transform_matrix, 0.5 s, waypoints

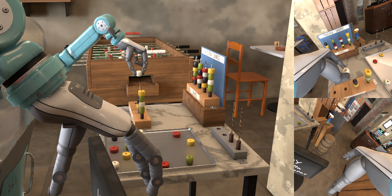R 431 -369 231, 0 0 -100, 100 0 0, 96, tips 15 -12 123, 21 106 124, 4 106 125. L 527 410 193, 9 -36 -93, -97 -24 0, 7, tips 16 -30 124, 16 -59 125, 7 -45 63. Base. Camera 456 -692 447, 9 95 -31, 100 -9 -1
right matrix: 0.000 1.000 0.000 0.431 1.000 0.000 0.000 -0.369 0.000 0.000 -1.000 0.231; gripper: 0.096; thumb: 0.015 -0.012 0.123; index: 0.021 0.106 0.124; middle: 0.004 0.106 0.125
left matrix: 0.223 -0.971 0.089 0.527 -0.900 -0.240 -0.363 0.410 0.373 0.001 -0.928 0.193; gripper: 0.007; thumb: 0.016 -0.030 0.124; index: 0.016 -0.059 0.125; middle: 0.007 -0.045 0.063
base: 0.000 0.000 0.000

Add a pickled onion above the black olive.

left matrix: 0.223 -0.971 0.088 0.527 -0.901 -0.240 -0.362 0.396 0.373 0.001 -0.928 0.173; gripper: 0.000; thumb: 0.018 -0.044 0.120; index: 0.018 -0.047 0.121; middle: 0.007 -0.045 0.062
